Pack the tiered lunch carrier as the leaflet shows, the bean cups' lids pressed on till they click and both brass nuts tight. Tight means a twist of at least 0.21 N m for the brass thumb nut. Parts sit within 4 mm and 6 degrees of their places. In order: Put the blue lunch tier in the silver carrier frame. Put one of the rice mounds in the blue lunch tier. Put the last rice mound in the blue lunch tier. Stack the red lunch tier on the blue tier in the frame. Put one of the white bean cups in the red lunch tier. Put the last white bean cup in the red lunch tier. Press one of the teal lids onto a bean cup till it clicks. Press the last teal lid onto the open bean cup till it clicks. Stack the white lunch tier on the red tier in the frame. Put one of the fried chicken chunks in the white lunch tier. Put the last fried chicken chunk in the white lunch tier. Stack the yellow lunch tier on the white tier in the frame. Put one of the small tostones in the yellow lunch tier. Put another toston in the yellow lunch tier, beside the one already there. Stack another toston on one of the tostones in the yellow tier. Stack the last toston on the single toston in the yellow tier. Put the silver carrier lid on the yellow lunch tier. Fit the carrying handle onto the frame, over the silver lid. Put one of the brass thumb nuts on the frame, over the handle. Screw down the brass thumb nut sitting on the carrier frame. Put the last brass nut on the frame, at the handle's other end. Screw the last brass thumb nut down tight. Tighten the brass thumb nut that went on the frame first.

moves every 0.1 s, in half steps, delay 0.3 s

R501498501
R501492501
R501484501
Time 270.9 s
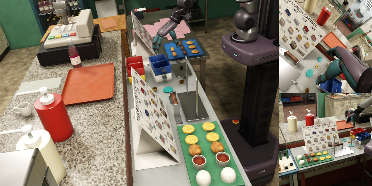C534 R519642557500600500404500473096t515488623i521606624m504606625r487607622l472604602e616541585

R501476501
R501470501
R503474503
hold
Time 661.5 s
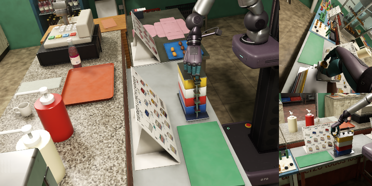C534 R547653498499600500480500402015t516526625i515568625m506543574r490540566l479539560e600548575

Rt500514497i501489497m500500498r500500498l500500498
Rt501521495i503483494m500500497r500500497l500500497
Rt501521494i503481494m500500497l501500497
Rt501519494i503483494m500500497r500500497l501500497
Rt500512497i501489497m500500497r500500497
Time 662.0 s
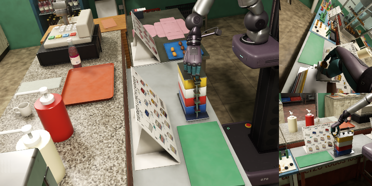C534 R547653498500600500480500402012t516526624i515564625m506544573r490540565l479539559e599548575

Rt500513497i501488497m500500497l500500498
Ri501488496m500500497r500500497l500500498
R501500501500504500500m500500497l500500498
R500500503500514500500t500513497i501489497m500500497r499501497l500501498
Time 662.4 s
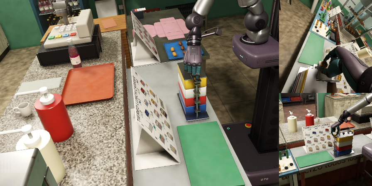C534 R547653498500600500480500402012t516527624i516564625m507544569r491540561l479539555e599548575

R501498504500522500500t500514496i501488496m500500497l500501498
R501498504500528500500t501517495i502485495
R500498503500532500500t502520494i503482494m500501498r500501499l500501499
R500498503500532500500t502517495i502485495l500501499
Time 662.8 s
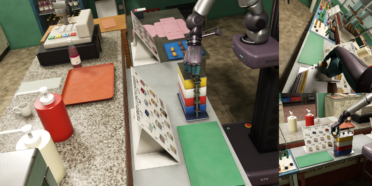C534 R547653498500600500477500403012t516527624i515564625m507544565r490540558l479540553e600548575

R500498503499532501500t503519494i503482494r500501499
R501498504499532501500t504522493i503479492r500501499l500501499
R503498503500534500500t504516495i503485495m500501499r500501499
R503498503500534500500t504512497i502489497r500502499
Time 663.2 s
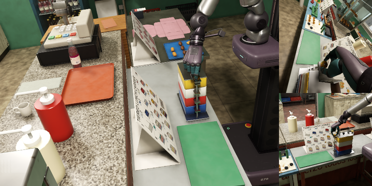C534 R547653498500600500461500408012t514527624i515564625m507545563r490541557l478541551e604546573

R503498503501530501500t505514496i502487496
Rt506518495i502484495
Rt506520494i502481493
R501498504500504500500t507523493i503479492
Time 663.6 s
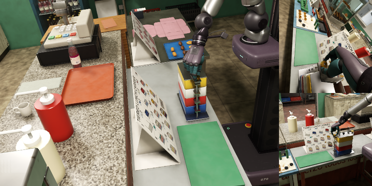C534 R547653498500600500444500417012t513528624i516563625m507546562r490543556l478542551e609544569

Rt507525491i504476490
Rt508527491i505475490
Rt507523493i504479492
R504498502500494500500t502510498i497491497
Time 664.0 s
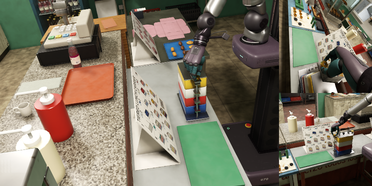C534 R547653498500600500440500420011t513528624i515563625m507546562r490543555l478542551e611544567

R509500498500486500500t498499500i491500500
R503500500500482500500t500497500i497503500
R500500503500480500500t501495500i498504500
R500498503500484500500t502494500i498506500m500499504r500498504l500498503
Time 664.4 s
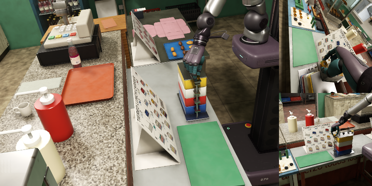C534 R547653498500600500441500420011t512529624i518564625m507546562r490543555l478542551e611544567

Rt502496500i499505500m500499506
Rr500498507l501498506
Rm499500506r500500504l501500504
Rt501500500m499500505r500500504l501500502
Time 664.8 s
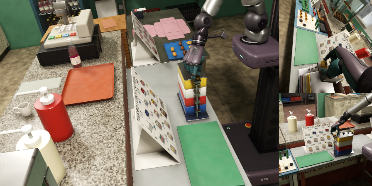C534 R547653498500600500449500414020t513523624i515569625m507545564r490542558l478541552e608545570

Rm500500502l500500502
R503498503500496500500m500500502r500500502
R503498503500484500500m500500502r500500502l500500502
R503498503499472501500m500499503
